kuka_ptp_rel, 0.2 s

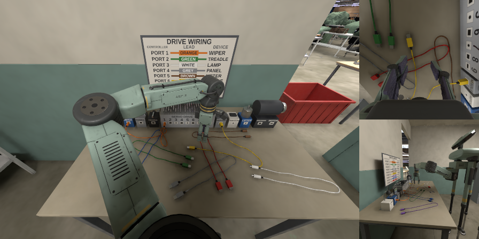R joints -43 108 85 109 -109 -89 -141, 668 -114 96, -1 0 -100, 96 -28 -1, 56. Torso joints 605. Base. Head 0 40. Camera 241 0 544, 77 0 -64, 0 -100 0

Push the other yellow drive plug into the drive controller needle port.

PTP_REL {A1 -4.29, A2 -0.35, A3 0.84, A4 3.86, A5 0.82, A6 2.13, A7 -6.45}
SET_torso({t1 1.6})
